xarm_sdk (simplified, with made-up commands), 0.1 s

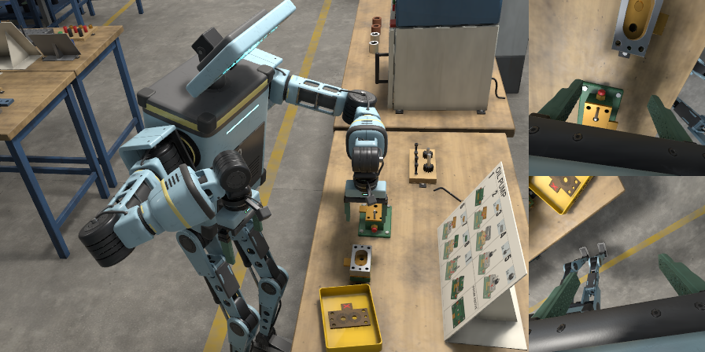R 340 -360 320, -1 0 -100, 0 -100 0, 110. L 473 43 122, 0 1 -100, -94 -33 0, 91. Base. Camera 956 -1090 1196, -48 65 -59, 85 52 -11
right.set_servo_cartesian([340.0, -360.1, 320.5, 180.0, 0.3, 0.0])
right.set_gripper_position(850)
left.set_servo_cartesian([473.0, 43.2, 122.2, 179.8, 0.4, -70.5])
left.set_gripper_position(701)
base.move(0.0, 0.0, 0.0)

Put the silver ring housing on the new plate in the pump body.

right.set_servo_cartesian([339.9, -359.8, 320.6, 180.1, 0.3, 0.0])
left.set_servo_cartesian([485.6, -7.8, 116.2, 180.0, -0.2, -71.1])
